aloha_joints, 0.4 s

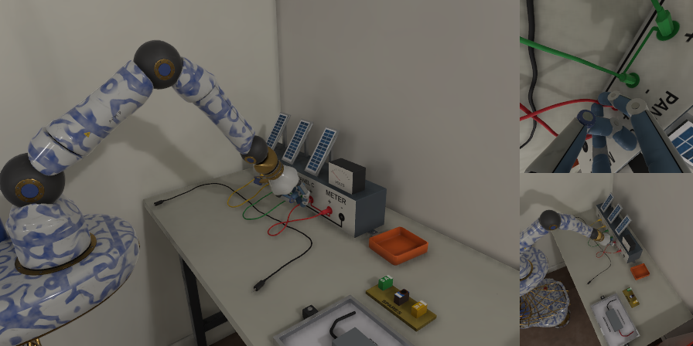R joints 9 50 9 96 -129 4 124, 705 -19 50, 61 0 -79, 79 -2 61, 20, tips 0 28 99, 8 -9 143, -9 -11 143. Torso joints 539. Base. Camera 101 -825 579, 46 80 -40, 85 -52 -7
[0.149, 0.866, 0.151, 1.671, -2.258, 0.075, 2.169, 0.14, 0.000, 0.028, 0.099, 0.008, -0.009, 0.143, -0.009, -0.011, 0.143, 0.539, 0.000, 0.000, 0.000]

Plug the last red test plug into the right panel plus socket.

[0.122, 0.893, 0.119, 1.614, -2.242, 0.056, 2.167, 0.14, 0.000, 0.028, 0.099, 0.011, 0.010, 0.150, -0.010, 0.008, 0.149, 0.539, 0.000, 0.000, 0.000]
